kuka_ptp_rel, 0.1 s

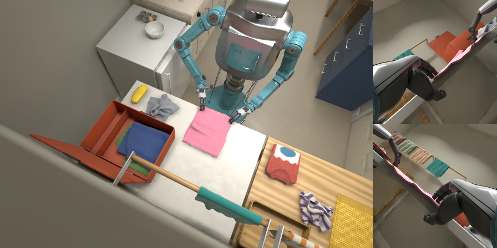R joints 26 43 -81 96 92 49 -50, 445 -121 -9, 71 32 -62, 56 26 78, 47, tips 15 16 124, 21 78 125, 4 78 125. L joints -9 13 -20 96 -7 12 13, 447 103 -10, 71 -32 -62, -57 26 -78, 47, tips 15 -16 125, 21 -78 126, 4 -78 126. Torso joints 317. Base. Camera 1135 64 1278, -38 -17 -91, -43 90 2

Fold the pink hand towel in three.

R: PTP_REL {A1 -0.28, A2 -0.79, A3 -0.33, A4 -1.60, A5 -2.37, A6 1.82, A7 2.06}
R: GRIP(46.2)
R: SET_middle({middle_x 1.0, middle_y -0.7, middle_z 0.1})
L: PTP_REL {A1 0.11, A2 -0.40, A3 0.30, A4 -1.79, A5 0.13, A6 3.32, A7 -0.18}
L: GRIP(46.2)
L: SET_index({index_x 0.0, index_y 1.1, index_z 0.1})
